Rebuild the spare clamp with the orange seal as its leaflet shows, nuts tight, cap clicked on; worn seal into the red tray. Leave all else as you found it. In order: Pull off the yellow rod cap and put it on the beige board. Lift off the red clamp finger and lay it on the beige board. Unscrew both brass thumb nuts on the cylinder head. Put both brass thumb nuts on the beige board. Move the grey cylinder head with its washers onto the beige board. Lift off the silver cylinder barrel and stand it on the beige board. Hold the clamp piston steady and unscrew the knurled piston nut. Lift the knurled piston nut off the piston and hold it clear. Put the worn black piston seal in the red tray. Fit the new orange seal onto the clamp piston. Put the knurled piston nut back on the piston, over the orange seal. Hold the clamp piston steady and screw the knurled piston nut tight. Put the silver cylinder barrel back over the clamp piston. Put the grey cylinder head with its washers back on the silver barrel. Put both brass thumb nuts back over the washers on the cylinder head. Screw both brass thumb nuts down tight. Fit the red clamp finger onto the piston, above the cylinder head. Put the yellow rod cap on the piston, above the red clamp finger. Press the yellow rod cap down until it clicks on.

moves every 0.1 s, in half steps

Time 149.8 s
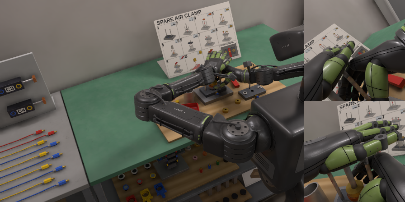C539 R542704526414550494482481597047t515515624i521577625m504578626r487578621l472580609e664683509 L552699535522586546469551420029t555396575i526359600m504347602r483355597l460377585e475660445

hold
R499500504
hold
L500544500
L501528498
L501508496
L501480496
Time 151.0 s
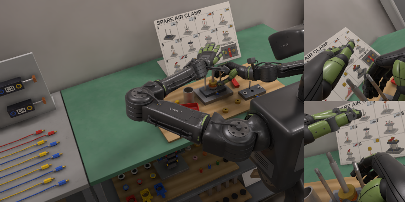C539 R548701529414550496484481597046t515516625i521577625m504578625r487578621l472580609e670680508 L542686531525585547474553419029t555396575i526359600m504347602r483355597l460377585e469651435

R541474506 L416490462496498499500
R536478506t500496500i500504500m500503500r500504500l500503500 L422500464494492500500
R532486500502500490500t500488500i500512500m500512500r500512500l501509500e526462495 L443502475484480502500
R532494491503498477500m500511500 L468502487473466502500
R538500487504496463500 L481502493468460504500e516462524
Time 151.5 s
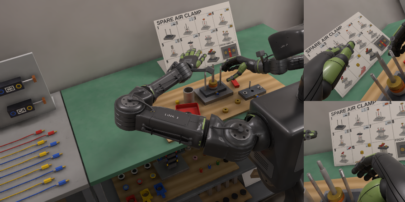C539 R558697529418557496482481597065t515507625i521587625m504587625r487587621l473589609e678671506 L524685523519590540486543411029t555396575i526358600m504347602r483355597l460377585e464645422

R544504483504494452500l500503499 L483504493468458504500e522458531
R547502480505492446500i500501500 L481502493468458504500
R546502478505492444500 L481504493468458504500
R547504476505492444500 L481506494468460504500
R546506478505492444500e480448507 L481508494468460504500
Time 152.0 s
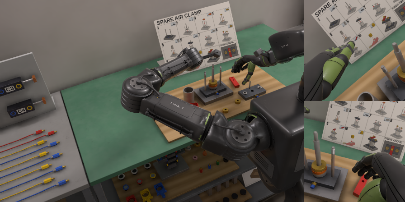C539 R572699524455589496468488594070t515504625i521589625m504589625r487589621l473591609e679655506 L518687521505599515523514404029t555396575i526358599m504347602r483355597l460377585e471635431

R544506477505492444500e475446509 L483506495475466503500
R541506478507492447500 L486502497481476503500
R533504481505494455500 L493502495488488502500
R526502484503496465500
R515502491502498479500
